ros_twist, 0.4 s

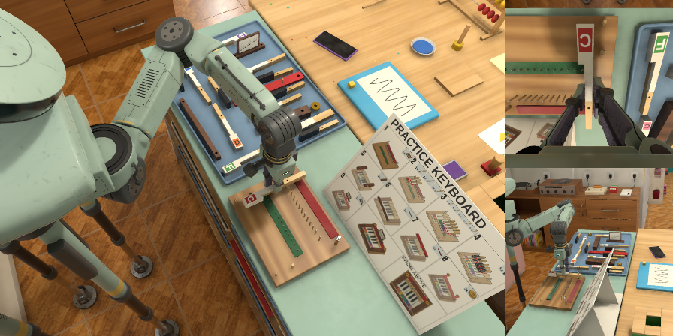R 576 -125 79, 0 0 -100, 0 100 0, 12. Base. Camera 293 -545 1012, 23 45 -86, 89 -46 0

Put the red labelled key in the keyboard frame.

twist: {linear: {x: 0.001, y: 0.002, z: -0.022}, angular: {x: 0.00, y: 0.00, z: 0.00}}
gripper: {position: 0.000}
cmd_vel: {linear: {x: 0.000, y: 0.000}, angular: {z: 0.000}}
